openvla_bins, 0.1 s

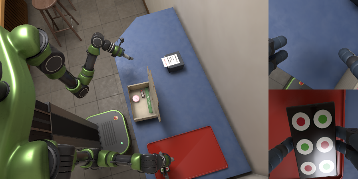R 168 434 960, 15 49 86, -96 30 -1, 53, tips 0 -33 145, 12 36 147, -12 37 146. L -50 -234 1105, 50 4 86, 68 59 -42, 76, tips 0 47 145, 12 -46 147, -12 -46 147. Base. Camera 1137, -9 -34 -93

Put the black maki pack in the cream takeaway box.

117 110 125 127 126 109 77 128 128 128 128 128 128 128 128 128 128 128 128 128 128 128 154 128 128 128 128 128 128 128 128 128 128 128 128
